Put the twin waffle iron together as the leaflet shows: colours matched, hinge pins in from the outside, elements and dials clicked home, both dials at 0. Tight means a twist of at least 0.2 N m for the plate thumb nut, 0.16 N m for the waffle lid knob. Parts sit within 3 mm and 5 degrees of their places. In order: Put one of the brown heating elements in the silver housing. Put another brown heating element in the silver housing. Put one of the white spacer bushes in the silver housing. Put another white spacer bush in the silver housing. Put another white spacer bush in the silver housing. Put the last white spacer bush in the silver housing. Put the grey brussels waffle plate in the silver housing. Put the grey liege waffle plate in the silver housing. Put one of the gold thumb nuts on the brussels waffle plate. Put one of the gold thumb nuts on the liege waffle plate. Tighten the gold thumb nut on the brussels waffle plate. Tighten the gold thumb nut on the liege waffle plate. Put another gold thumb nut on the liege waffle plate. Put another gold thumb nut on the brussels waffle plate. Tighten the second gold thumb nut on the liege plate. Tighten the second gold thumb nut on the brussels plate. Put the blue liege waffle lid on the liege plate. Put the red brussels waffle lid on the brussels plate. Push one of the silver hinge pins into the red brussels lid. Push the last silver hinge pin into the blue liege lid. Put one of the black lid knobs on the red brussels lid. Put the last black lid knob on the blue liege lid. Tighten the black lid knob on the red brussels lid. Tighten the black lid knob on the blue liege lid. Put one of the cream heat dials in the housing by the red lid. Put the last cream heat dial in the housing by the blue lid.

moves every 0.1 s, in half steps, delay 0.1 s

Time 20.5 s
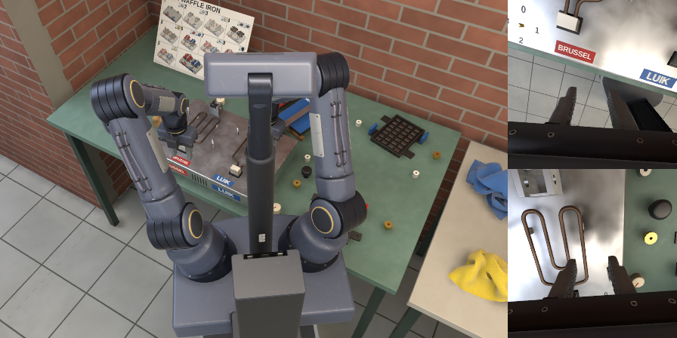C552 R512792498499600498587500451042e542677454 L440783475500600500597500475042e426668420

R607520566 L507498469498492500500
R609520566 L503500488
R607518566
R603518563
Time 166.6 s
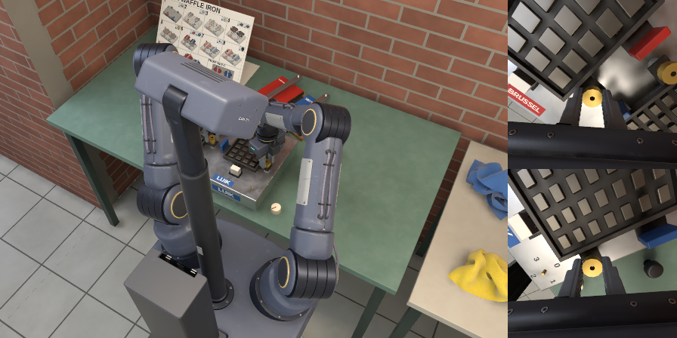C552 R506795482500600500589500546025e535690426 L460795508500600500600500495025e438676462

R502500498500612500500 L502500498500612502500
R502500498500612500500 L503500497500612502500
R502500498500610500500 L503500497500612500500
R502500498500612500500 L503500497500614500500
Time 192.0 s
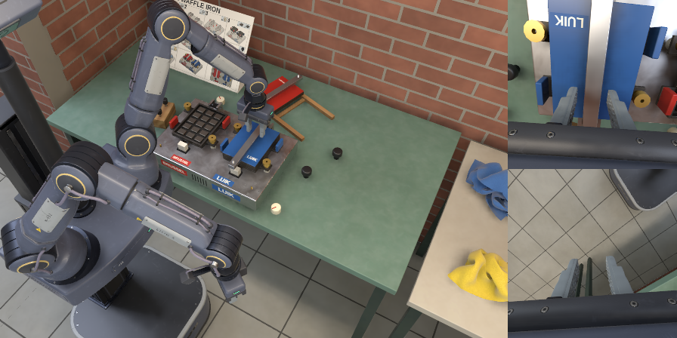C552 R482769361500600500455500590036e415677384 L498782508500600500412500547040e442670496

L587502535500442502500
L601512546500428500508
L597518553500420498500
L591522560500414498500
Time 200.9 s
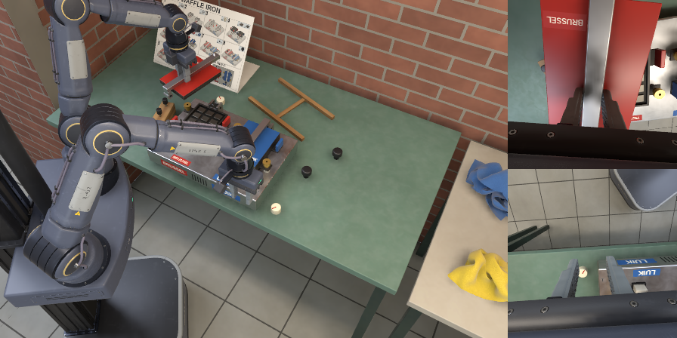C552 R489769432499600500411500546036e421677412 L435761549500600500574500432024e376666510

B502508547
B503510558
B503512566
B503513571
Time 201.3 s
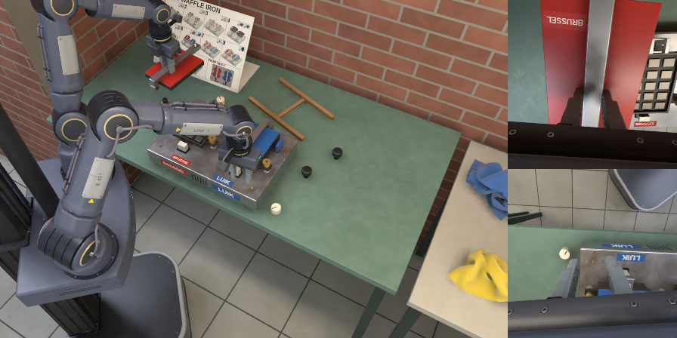C552 R486769456500600500405500532036e423677426 L415761563500600500583500444024e362666515

B503513576
B503513577
B503513574
B503512569
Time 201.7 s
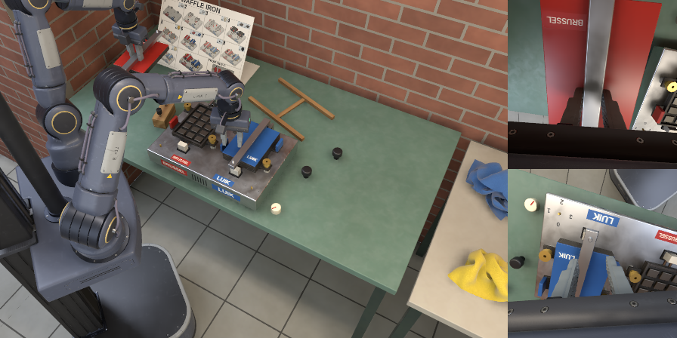C552 R476769489500600500401500510036e421677446 L383761577500600500593500464024e342666519

B503511565
B502510554
B502508545
B501505532
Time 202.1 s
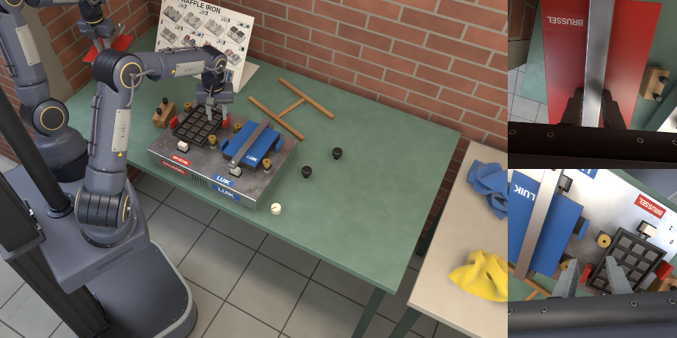C552 R463769513500600500400500492036e417677460 L356761584500600500598500482024e327666519

B501503519
hold
hold
hold
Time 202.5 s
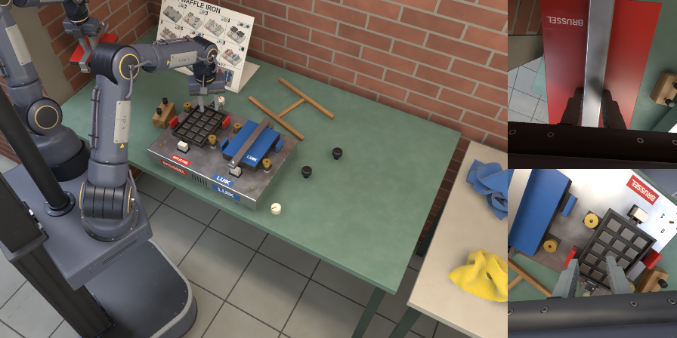C552 R459769519500600500401500487036e416677463 L349761584500600500599500486024e324666519

hold
hold
R479504483500480500500 L526494485502522500500
R458512468500458500500 L553494474502544500500
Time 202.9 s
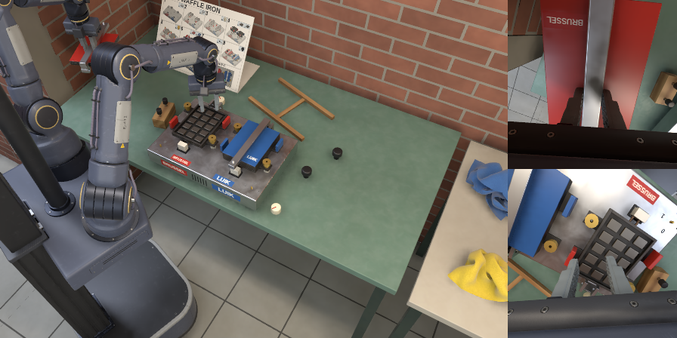C552 R459769519500600500401500486036e416676462 L349761584500600500599500485024e324666519

R436518456500438500500 L571494466502558500500
R423520449500424500500 L571494466502562500500
R414522445500418500500 L575498465502564498500
R416522445502418500500 L573496466502562498500
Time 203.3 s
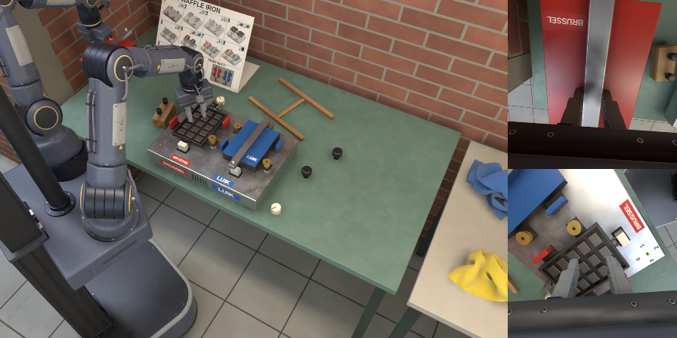C552 R445774510500600499420500440036e413669452 L364762578500600500583500444024e327666520

R418524446500418500500 L575496467502562498500
R414524443500416500500 L577496463502566500500
R416522445500418500500 L575496465502564500500
R419522448500422500500 L575496465500562498500
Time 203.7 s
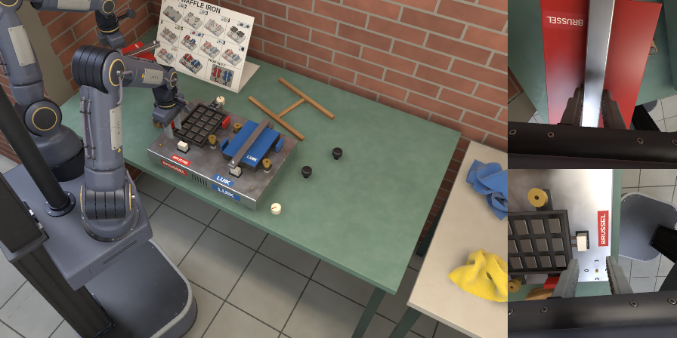C552 R426779498500600500469500405036e412665443 L380763571499600501546501411024e332667523

R433518457500438502500 L573496466500562498500
R454512468500456502500 L573496466502562498500
R475506482500476500500 L575496465502562498500
R491500492500492500500 L575496465500564498500
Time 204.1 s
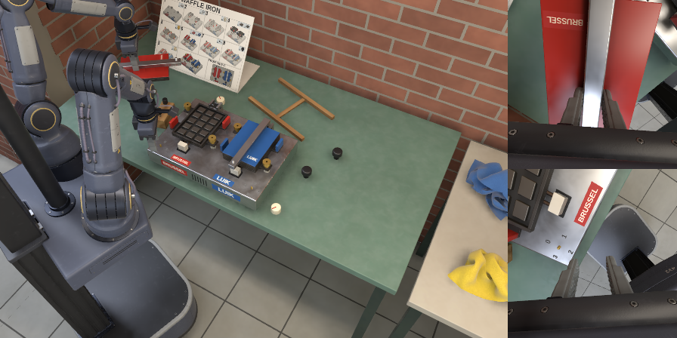C552 R414783490500600500511500401036e411664440 L396764565499600501501501400024e339669526

R499498496 L575496465498564498500
L575496467500562498500
L573496464500562498500
L573496464500562498500
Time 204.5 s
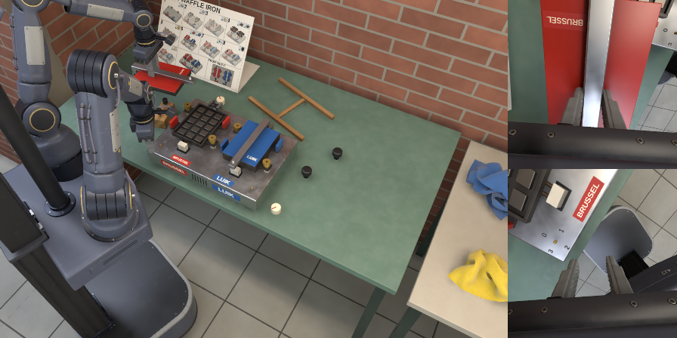C552 R414783490500600500512500401036e411664440 L412765558499600501454501411024e349672530

L575496465500564498500
L575496465500564498500
L573498464498562498500
R498500498 L573498464498562498500
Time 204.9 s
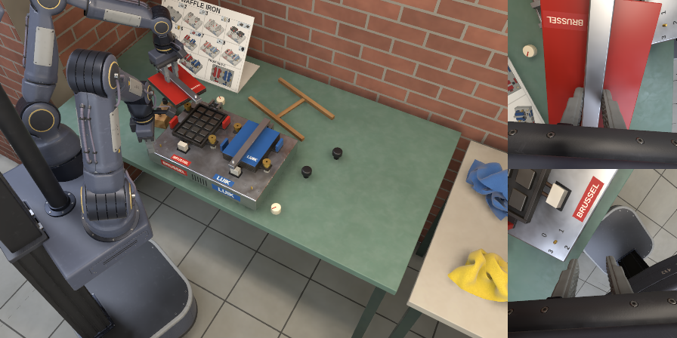C552 R414783490500600500512500401036e411664440 L428766551500600501418501443024e360677533

L573496464500564500500
L573496464500564500500
L573498464498562500500
L573498464498562500500
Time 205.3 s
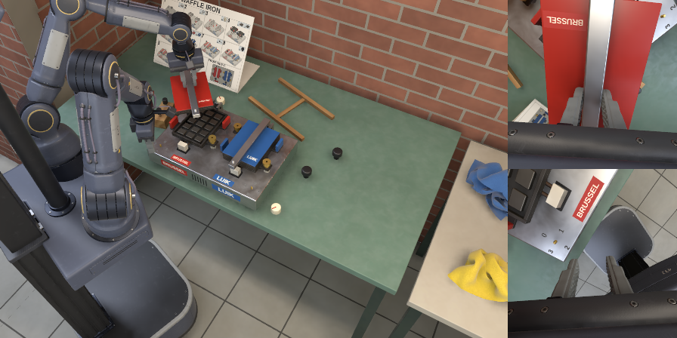C552 R414783490500600500512500401036e411664440 L444767544500600501401500488024e372684535

L575496465500564498500
L571496466500560498500
L562496470498554500500
L553496474498546500500
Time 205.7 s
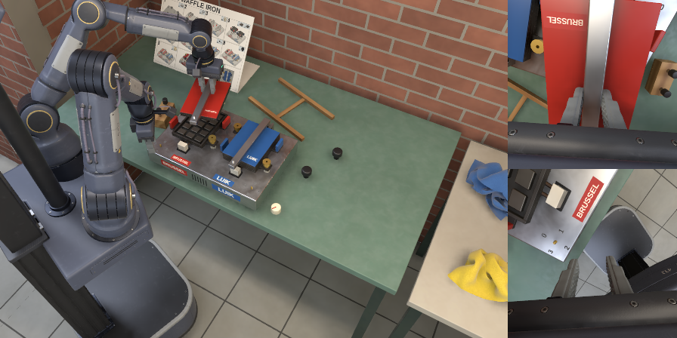C552 R414783490500600500512500401036e411664440 L460768537500600502406500535024e385692533

L530496484500526500500
hold
hold
L496490501496500501500
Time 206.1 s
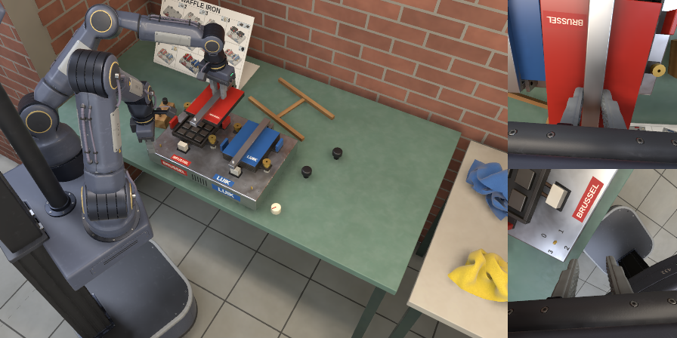C552 R414783490500600500512500401036e411664440 L466769535501600502413500550024e388695532

hold
hold
hold
hold
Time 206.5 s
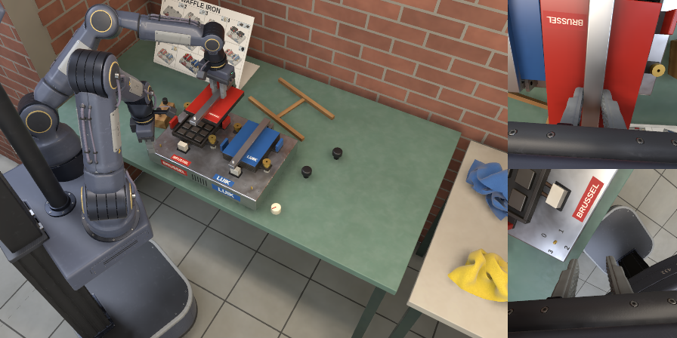C552 R414783490500600500512500401036e411664440 L466768535500600500413500550024e389695533

R496498499 L495492497
L494492499498500502500
hold
hold
hold
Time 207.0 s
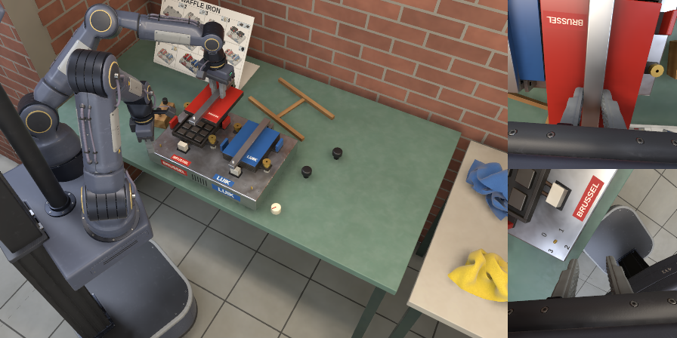C552 R413783490500600500512500401036e411664440 L466768535500600500413500550024e388695533

L480504496
L460516494
L444526494
L438532495
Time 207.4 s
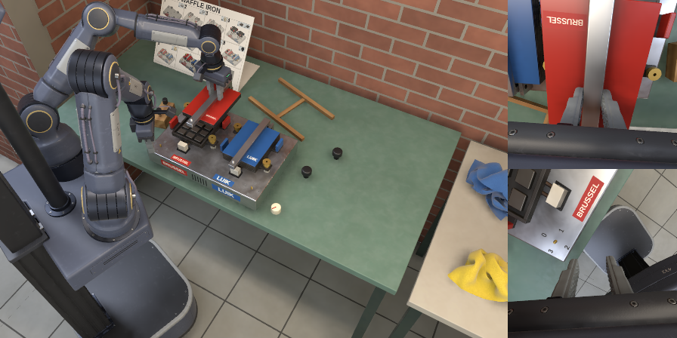C552 R413783490500600500512500401036e411664440 L461772535501600500413500550024e383692535

L444528494
L458520495
L478516495
L493520496
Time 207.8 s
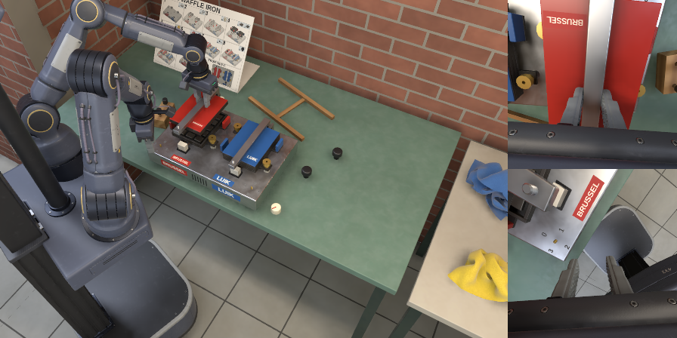C552 R413783490500600500512500401036e411664440 L450779534500600500413500550024e378690537

L499510496
hold
hold
hold
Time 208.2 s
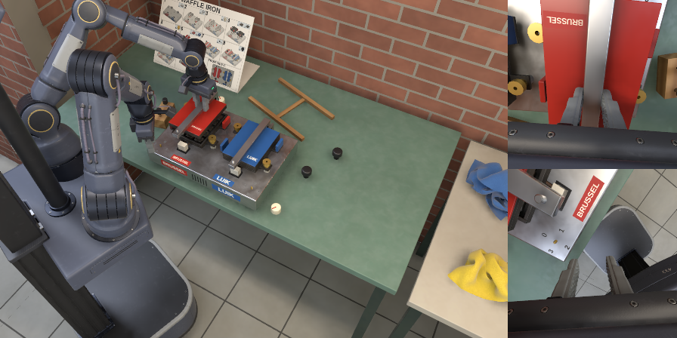C552 R413783490500600500512500401036e411664440 L450782534500600500413500550024e379691538

L498492498
L498496498500498502500
L498502498
L500510498
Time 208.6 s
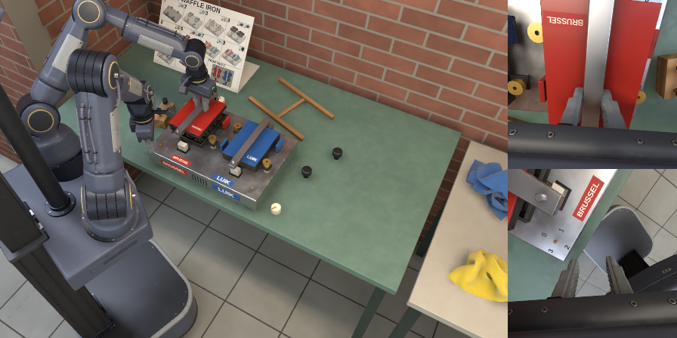C552 R413783490500600500512500401036e411664440 L450783534500600500413499549024e379691538

L498518500
L498522500
L497524497
L499516496
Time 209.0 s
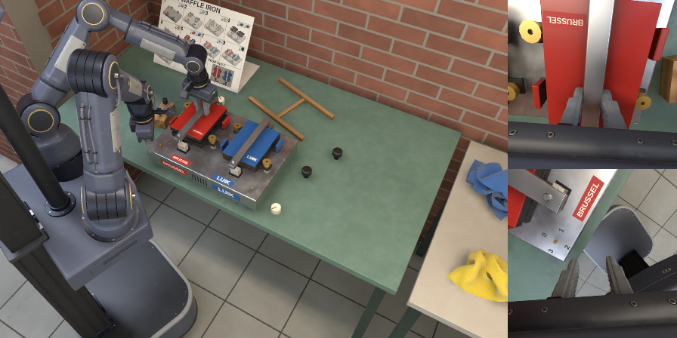C552 R413783490500600500512500401036e411664440 L450789534500600501413499549024e381694538

L498504498
hold
hold
hold
L498500498502500498516
